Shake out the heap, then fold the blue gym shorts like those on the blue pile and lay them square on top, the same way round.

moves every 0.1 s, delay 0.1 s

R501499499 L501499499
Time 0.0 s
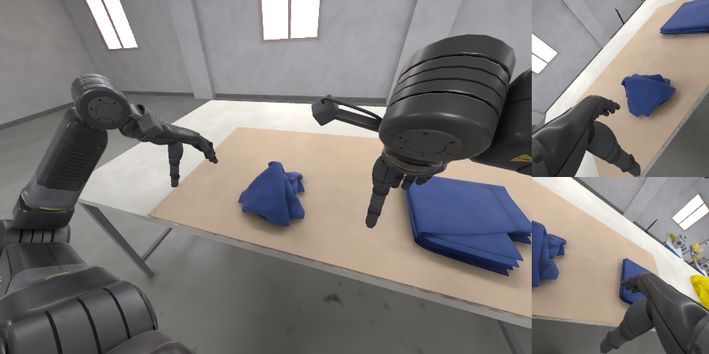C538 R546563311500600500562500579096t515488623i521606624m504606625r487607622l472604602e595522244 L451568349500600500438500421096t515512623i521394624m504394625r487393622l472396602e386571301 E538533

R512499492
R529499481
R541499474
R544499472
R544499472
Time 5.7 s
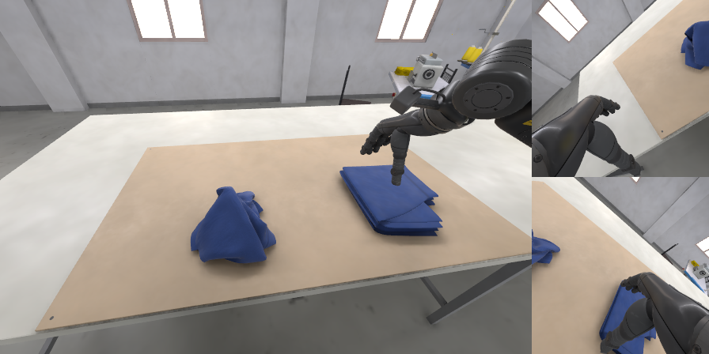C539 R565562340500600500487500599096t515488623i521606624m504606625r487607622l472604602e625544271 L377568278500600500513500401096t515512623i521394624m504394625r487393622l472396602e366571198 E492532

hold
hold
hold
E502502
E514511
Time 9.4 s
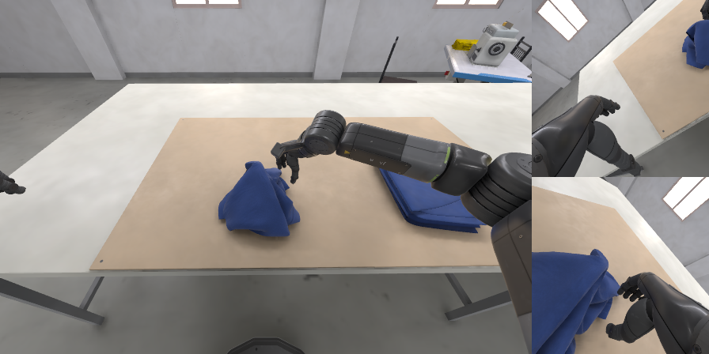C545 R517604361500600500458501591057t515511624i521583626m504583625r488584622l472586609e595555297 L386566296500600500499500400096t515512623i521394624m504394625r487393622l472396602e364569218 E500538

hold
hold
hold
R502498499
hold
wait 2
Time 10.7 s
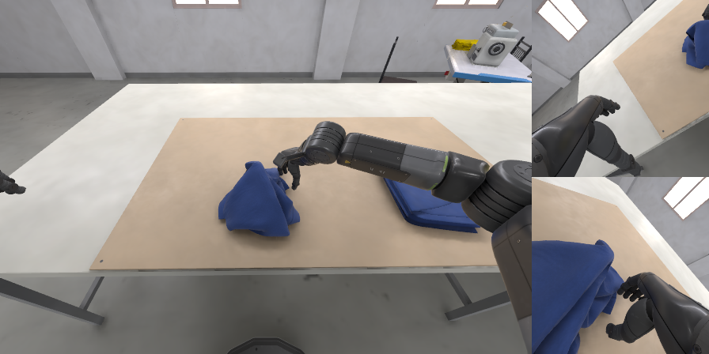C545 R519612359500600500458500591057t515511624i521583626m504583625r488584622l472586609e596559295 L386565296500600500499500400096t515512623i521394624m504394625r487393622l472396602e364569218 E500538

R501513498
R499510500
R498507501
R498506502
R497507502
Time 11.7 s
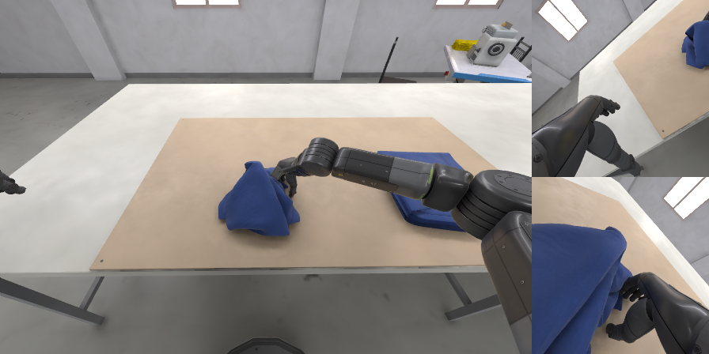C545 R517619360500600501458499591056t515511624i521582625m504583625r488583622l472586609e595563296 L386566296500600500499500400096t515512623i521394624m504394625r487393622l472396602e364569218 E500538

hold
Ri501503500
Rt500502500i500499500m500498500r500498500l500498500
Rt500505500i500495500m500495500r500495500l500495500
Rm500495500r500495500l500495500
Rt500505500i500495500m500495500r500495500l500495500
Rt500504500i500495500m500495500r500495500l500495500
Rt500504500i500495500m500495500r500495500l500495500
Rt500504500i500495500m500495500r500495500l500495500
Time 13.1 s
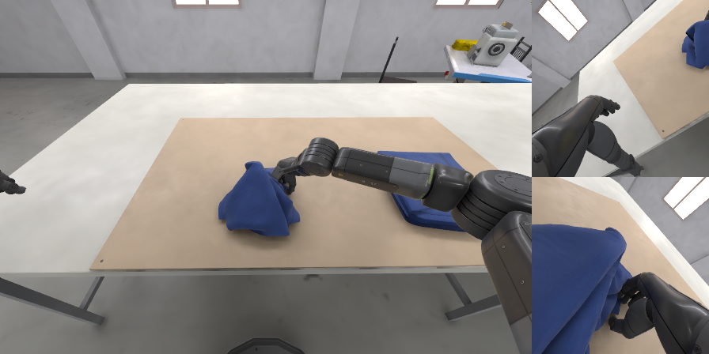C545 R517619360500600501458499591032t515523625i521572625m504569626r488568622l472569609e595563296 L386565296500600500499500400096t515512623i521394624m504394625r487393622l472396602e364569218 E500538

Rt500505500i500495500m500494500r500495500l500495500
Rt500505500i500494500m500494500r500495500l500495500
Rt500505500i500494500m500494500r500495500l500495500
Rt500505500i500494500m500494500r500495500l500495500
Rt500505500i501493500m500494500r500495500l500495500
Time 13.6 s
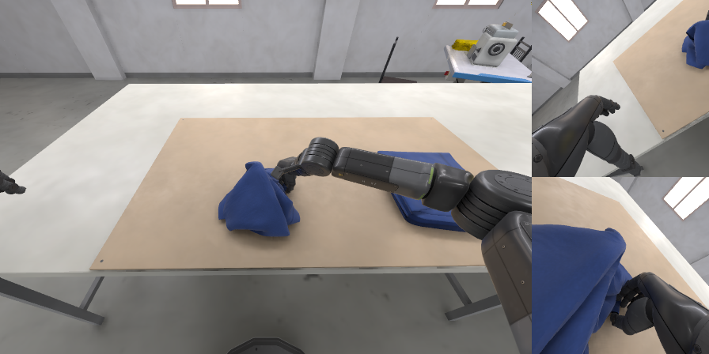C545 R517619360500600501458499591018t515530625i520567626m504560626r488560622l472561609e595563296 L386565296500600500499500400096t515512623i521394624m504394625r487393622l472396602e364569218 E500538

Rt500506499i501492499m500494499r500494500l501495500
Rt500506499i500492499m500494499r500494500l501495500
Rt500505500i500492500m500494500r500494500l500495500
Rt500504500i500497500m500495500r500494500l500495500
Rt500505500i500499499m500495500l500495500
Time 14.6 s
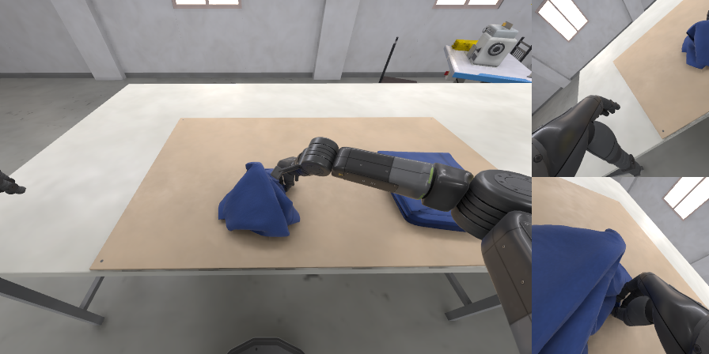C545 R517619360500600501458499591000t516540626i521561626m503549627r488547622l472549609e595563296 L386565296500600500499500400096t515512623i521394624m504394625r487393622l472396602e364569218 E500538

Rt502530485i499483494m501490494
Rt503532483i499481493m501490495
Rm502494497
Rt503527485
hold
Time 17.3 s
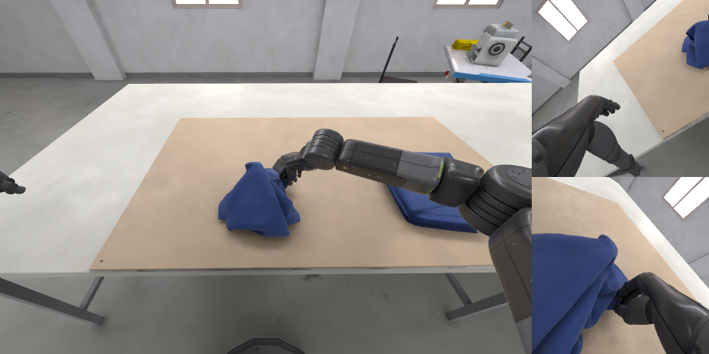C545 R519612359500600500460500592000t518547623i523561626m506543624r488547622l472549609e597559295 L386565296500600500499500400096t515512623i521394624m504394625r487393622l472396602e364569218 E500538

R507477498500504500500
R508477498500504500500
R507479498500504500500
R505487498
R502495499
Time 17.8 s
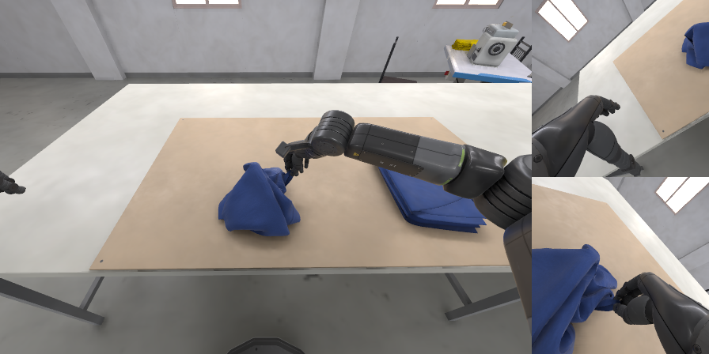C545 R522602358500600500466500594000t518547623i523561626m506543624r488547622l472549609e599554295 L386565296500600500499500400096t515512623i521394624m504394625r487393622l472396602e364569218 E500538

hold
hold
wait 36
R501486499502500501500
R500473498505500502500
R499466497506500503500e506484496
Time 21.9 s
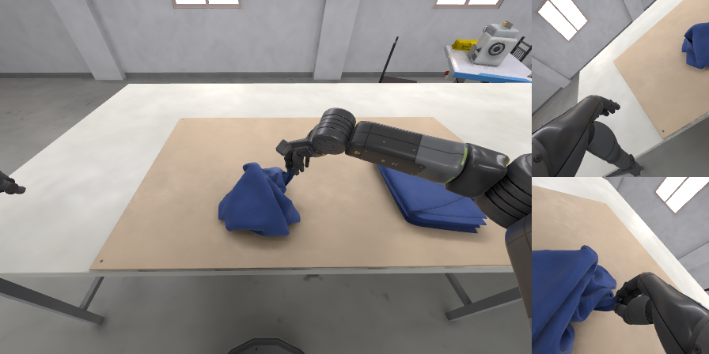C545 R522598358500600502466498594000t518547623i523561626m506543624r488547622l472549609e599552294 L386566296500600500499500400096t515512623i521394624m504394625r487393622l472396602e364569218 E500538

R499467497506500502500
R499467497505500502500
R499468497505500502500
R499468498505500503500
R500468498506500502500
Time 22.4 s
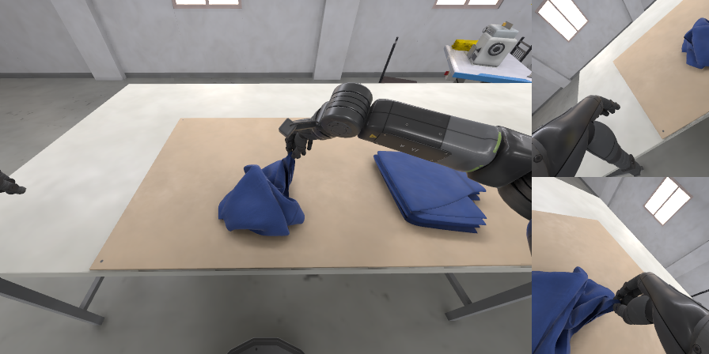C545 R521581358496599512466487593000t518547623i523561626m506543624r488547622l472549609e601545292 L386566296500600500499500400096t515512623i521394624m504394625r487393622l472396602e364569218 E500538

R500468497506500502500
R499467497506500502500
R499468497505500502500
R499467498505500503500
R499466497507500503500
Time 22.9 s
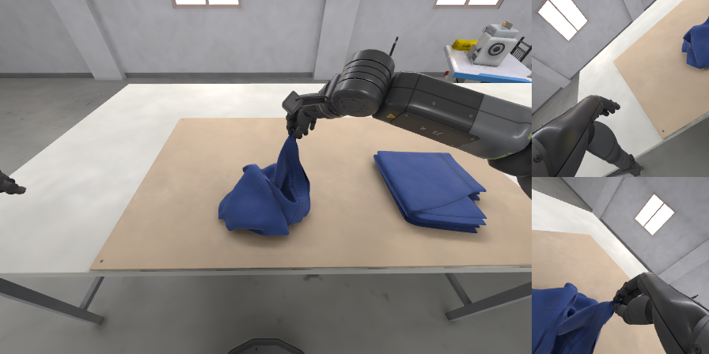C545 R520565357492597522467476591000t518547623i523561626m506543624r488547622l472549609e602540291 L386566296500600500499500400096t515512623i521394624m504394625r487393622l472396602e364569218 E500538

R499465497508501503500
R498464497509501503500
R498464498509501503500
R498464497509501503500
R498465497509502503500
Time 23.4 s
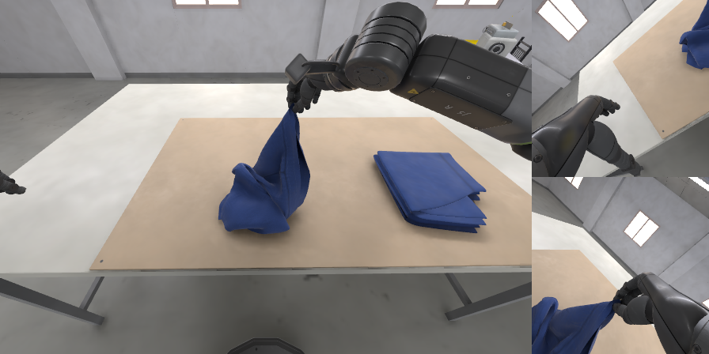C545 R518546357488592537470461587000t518547623i523561626m506543624r488547622l472549609e602534290 L386566296500600500499500400096t515512623i521394624m504394625r487393622l472396602e364569218 E500538

R498463497509502503500
R498464497509501503500
R498464497509501503500
R499464498509501503500
R499463498509501503500
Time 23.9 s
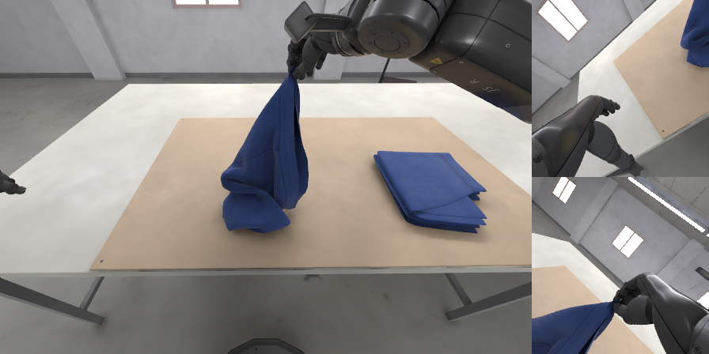C545 R516528356484584552474446580000t518547623i523561626m506543624r488547622l472549609e601528289 L386566296500600500499500400096t515512623i521394624m504394625r487393622l472396602e364569218 E500538

R499465497509502503500
R498465497509502503500
R498464497509501503500
R498464497509501503500
R498465498509501503500
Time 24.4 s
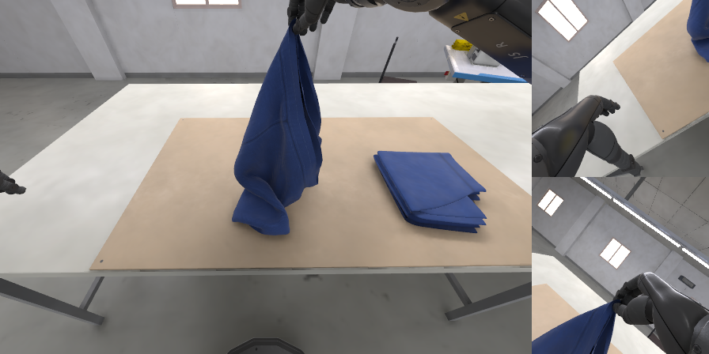C545 R515509356482574565479433571000t518547623i523561626m506543624r488547622l472549609e598523288 L386566296500600500499500400096t515512623i521394624m504394625r487393622l472396602e364569218 E500538

R498465498509501503500
R498467497508501503500
R500478498505501502500
hold
hold
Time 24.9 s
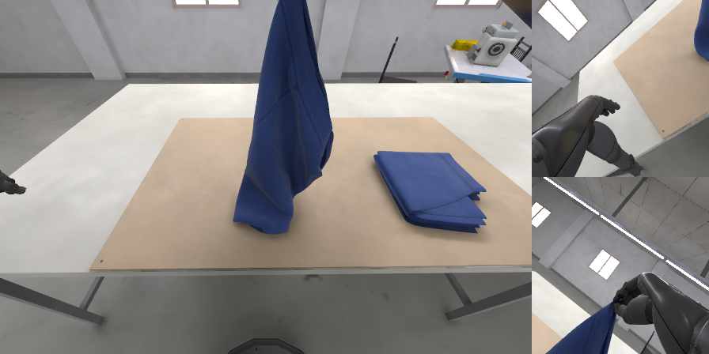C545 R513494356480565574483424563000t518547623i523561626m506543624r488547622l472549609e596519288 L386566296500600500499500400096t515512623i521394624m504394625r487393622l472396602e364569218 E500538

R501500499501500501500
R501499499
hold
R502498499500500500500
hold
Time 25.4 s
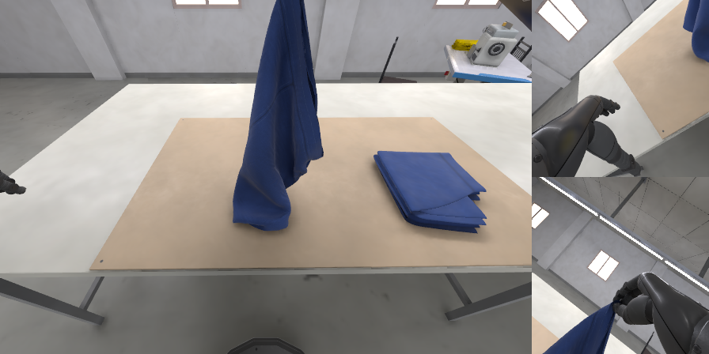C545 R513494356480564574484423562000t518547623i523561626m506543624r488547622l472549609e596519288 L386566296500600500499500400096t515512623i521394624m504394625r487393622l472396602e364569218 E500538

hold
R501499499
hold
hold
hold
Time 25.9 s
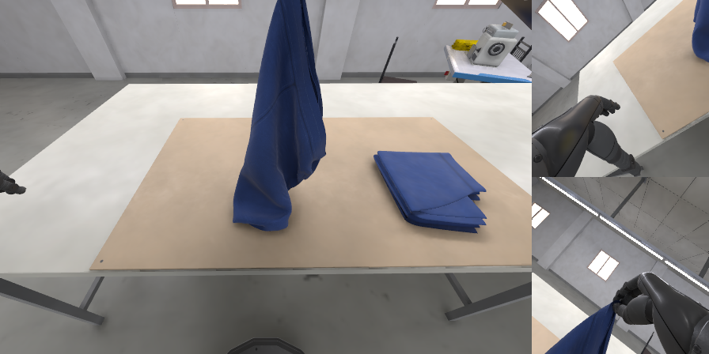C545 R513494356480564574483423562000t518547623i523561626m506543624r488547622l472549609e596519288 L386566296500600500499500400096t515512623i521394624m504394625r487393622l472396602e364569218 E500538

hold
hold
hold
hold
hold
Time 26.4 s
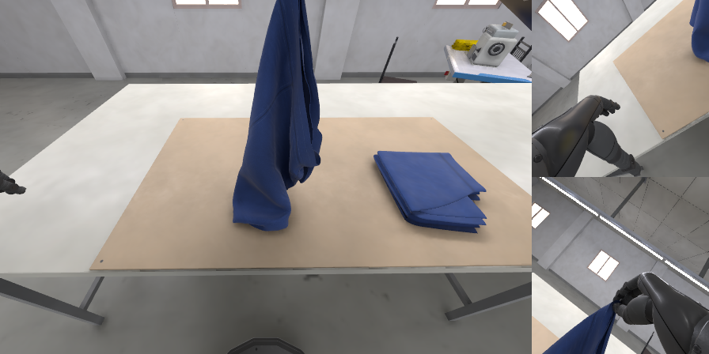C545 R513494356480564574483423562000t518547623i523561626m506543624r488547622l472549609e596519288 L386566296500600500499500400096t515512623i521394624m504394625r487393622l472396602e364569218 E500538

hold
hold
hold
hold
hold
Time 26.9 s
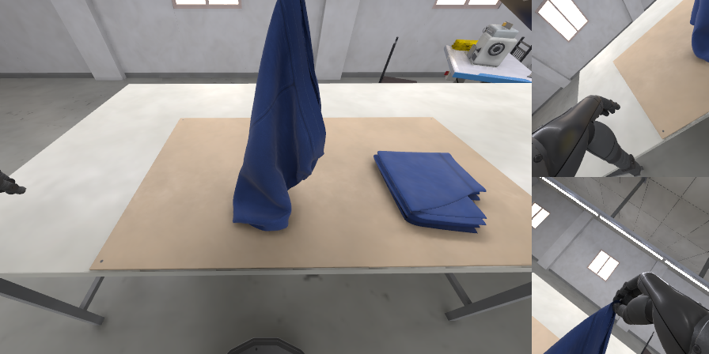C545 R513494356480564574483423562000t518547623i523561626m506543624r488547622l472549609e596519288 L386566296500600500499500400096t515512623i521394624m504394625r487393622l472396602e364569218 E500538

hold
hold
hold
hold
hold
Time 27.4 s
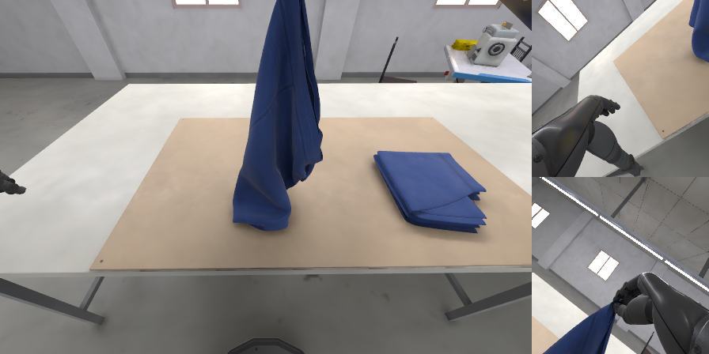C545 R513494356480564574483423562000t518547623i523561626m506543624r488547622l472549609e596519288 L386566296500600500499500400096t515512623i521394624m504394625r487393622l472396602e364569218 E500538

hold
hold
hold
hold
hold
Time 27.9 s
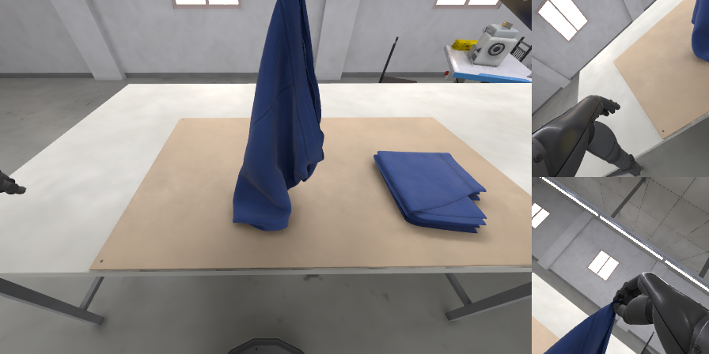C545 R513494356480564574483423562000t518547623i523561626m506543624r488547622l472549609e596519288 L386566296500600500499500400096t515512623i521394624m504394625r487393622l472396602e364569218 E500538

hold
hold
hold
hold
hold
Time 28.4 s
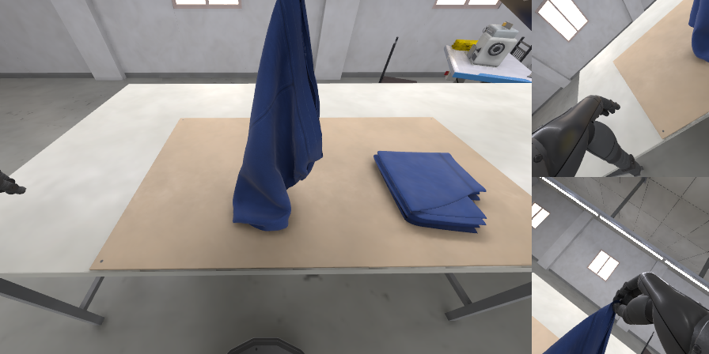C545 R513494356480564574483423562000t518547623i523561626m506543624r488547622l472549609e596519288 L386566296500600500499500400096t515512623i521394624m504394625r487393622l472396602e364569218 E500538

hold
hold
hold
hold
hold
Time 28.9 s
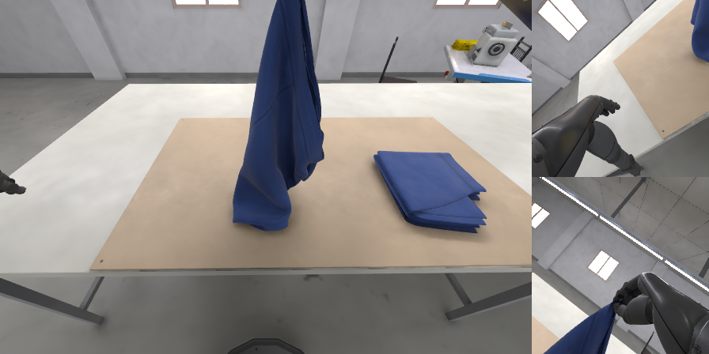C545 R513494356480564574483423562000t518547623i523561626m506543624r488547622l472549609e596519288 L386566296500600500499500400096t515512623i521394624m504394625r487393622l472396602e364569218 E500538

R501495498e500495498 L501496499
R501489497e500488496 L501490498e501496503
R502482496e499483494 L501483498e501492504
R502477497e499479494 L501478499501500500500e500485503
R502475498e497478495 L501475499e500480503
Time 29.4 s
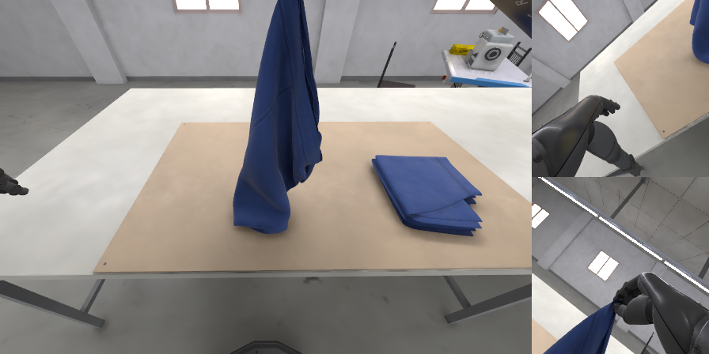C543 R513494357480564574483423562000t518547623i523561626m506543624r488547622l472549609e596518288 L386566298500600501499501400096t515512623i521394624m504394625r487393622l472396602e364570222 E500538

R501469499501500500500e496474494 L501470499e499475504
R501475499e497477495 L501475499e500478502
R502478500e498479496 L501478500e500480500
R502479500e499479496 L501479500e500480499
R502480500e499480497 L501480500e500481499
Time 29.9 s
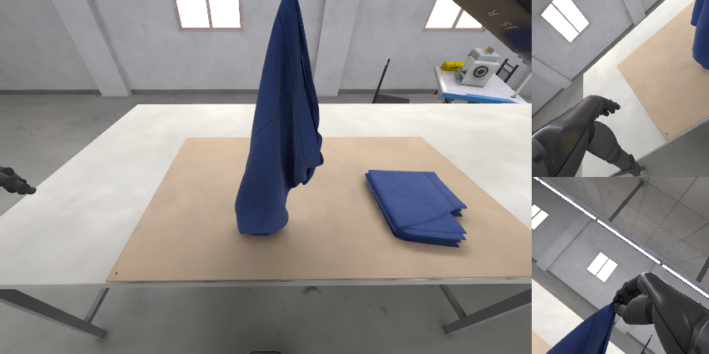C541 R513494363480564575483423561000t518547623i523561626m506543624r488547622l472549609e595518291 L386565303500600501499501400096t515512623i521394624m504394625r487393622l472396602e364571228 E500538

R501480499e498480497 L502479500e500481499
R501480500e498480497 L502480500e500481500
R502483500e499482498 L501483500e501484499
R502480500e499480498 L501480500e501482500
R502478500e499478498 L501478500e501480500
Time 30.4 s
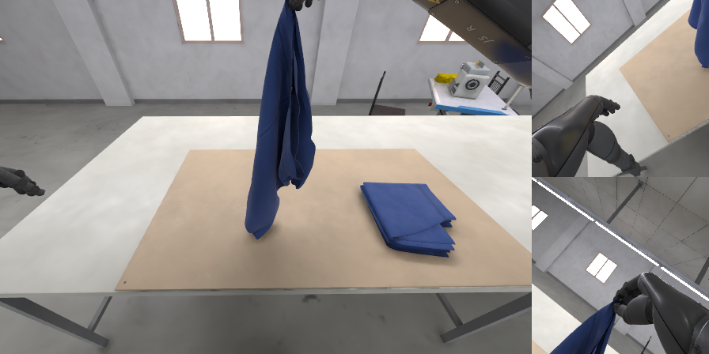C539 R513496367480564574483423562000t518547623i523561626m506543624r488547622l472549609e594519294 L386567307500600501499501400096t515512623i521394624m504394625r487393622l472396602e364572232 E500538

R502477500e498477498 L501477500e500479501
R501480500499500500500e498480499 L501480500e501482501
R501480500e498480499 L501479499e501482502
R501481500e499481499 L501480499e501483502
R502481500e500482500 L501481500e501484503
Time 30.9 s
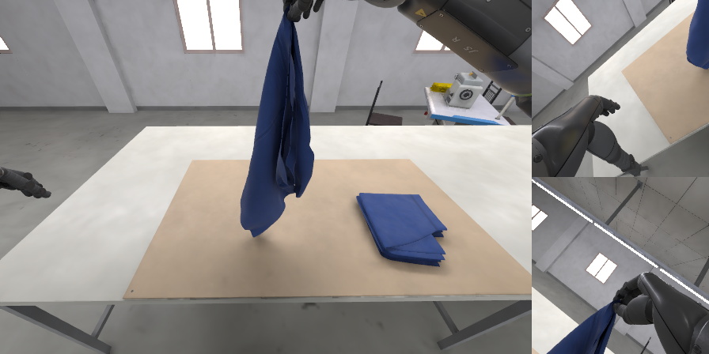C538 R513496370480564574483424562000t518547623i523561626m506543624r488547622l472549609e594520295 L386568309500600501499501400096t515512623i521394624m504394625r487393622l472396602e364573234 E500538

R502482500e500482500 L501483500e502486504
R502486499e501484500 L501486500e503490504
R501493499e501492501 L502492499e503497504
L502497499e502501503
Le500501501
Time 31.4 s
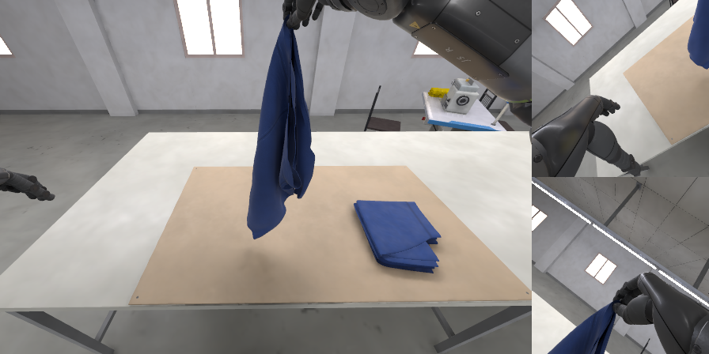C538 R513499370480564574483424562000t518547623i523561626m506543624r488547622l472549609e594523296 L386570310500600501499501400096t515512623i521394624m504394625r487393622l472396602e365578237 E500538

hold
hold
R502497498
E498494
E493476
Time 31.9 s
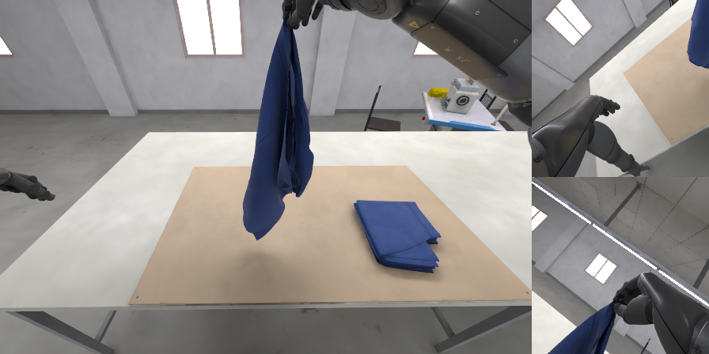C538 R513498370480564574483423562000t518547623i523561626m506543624r488547622l472549609e594522296 L386570310500600501499501400096t515512623i521394624m504394625r487393622l472396602e365578237 E500538

E486455
E483446
E487458
hold
hold
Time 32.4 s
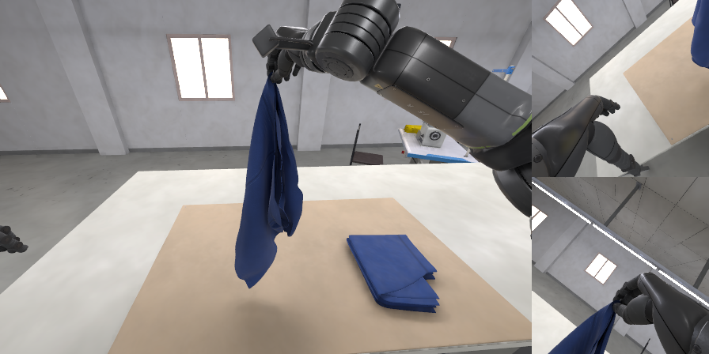C526 R504503369475564572479424561000t518547623i523561626m506543624r488547622l472549609e590527300 L381575301500600501506501400096t515512623i521394624m504394625r487393622l472396602e365583226 E496526

hold
hold
hold
hold
hold
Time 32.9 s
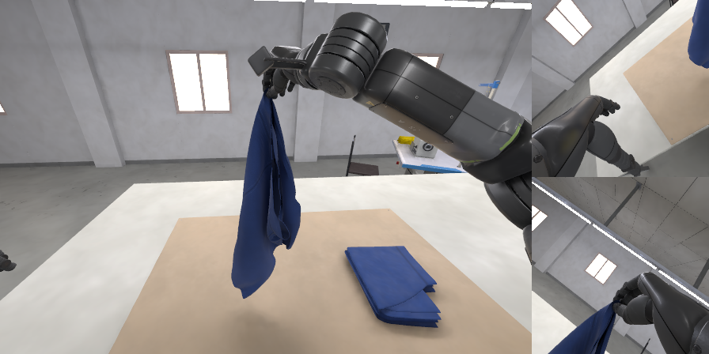C525 R503504369475564572479424561000t518547623i523561626m506543624r488547622l472549609e589528301 L380575300500600501506501400096t515512623i521394624m504394625r487393622l472396602e365583225 E496525

hold
hold
hold
hold
hold
